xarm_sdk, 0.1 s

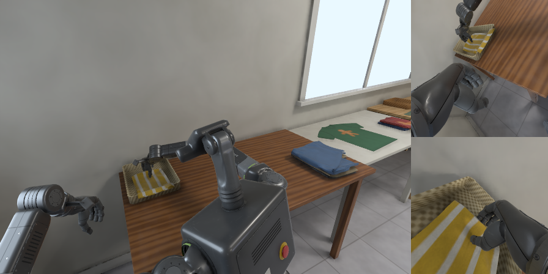R 775 -114 32, 15 -2 -99, 98 -14 15, 36, tips 15 20 125, 21 73 126, 4 71 126, -13 74 122, -28 74 110. L 454 267 173, 0 0 -100, -60 80 0, 34, tips 15 -22 124, 21 -71 125, 4 -71 125, -13 -72 122, -27 -74 109. Base. Camera -180 367 701, 64 -65 -41, -73 -69 -5
right.set_servo_cartesian([775.4, -114.4, 32.1, 171.3, 0.0, 82.0])
right.set_gripper_position(322)
right.move_thumb(15.0, 20.4, 124.6)
right.move_index(20.8, 72.8, 125.8)
right.move_middle(3.9, 70.6, 125.6)
right.move_ring(-13.3, 73.5, 122.1)
right.move_little(-28.3, 74.0, 110.0)
left.set_servo_cartesian([453.6, 267.3, 172.5, -179.9, 0.0, -143.0])
left.set_gripper_position(304)
left.move_thumb(15.2, -21.9, 124.2)
left.move_index(20.8, -71.4, 125.3)
left.move_middle(4.4, -71.1, 124.9)
left.move_ring(-12.7, -72.1, 121.6)
left.move_little(-27.4, -73.9, 109.4)
base.move(0.0, 0.0, 0.0)

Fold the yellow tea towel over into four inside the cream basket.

right.set_servo_cartesian([775.0, -114.3, 34.7, 171.7, 0.0, 81.8])
right.set_gripper_position(398)
right.move_thumb(15.2, 16.3, 124.4)
right.move_index(21.2, 77.2, 125.4)
right.move_middle(4.0, 77.3, 125.5)
right.move_ring(-13.1, 76.4, 121.4)
right.move_little(-27.6, 79.1, 109.3)
left.set_servo_cartesian([453.4, 267.3, 172.6, -179.9, 0.0, -143.0])
left.set_gripper_position(303)
left.move_thumb(15.0, -21.5, 124.0)
left.move_index(20.8, -71.3, 125.3)
left.move_middle(4.4, -71.0, 124.9)
left.move_ring(-12.6, -72.1, 122.0)
left.move_little(-27.7, -73.5, 109.0)
base.move(-0.1, -0.2, 0.0)
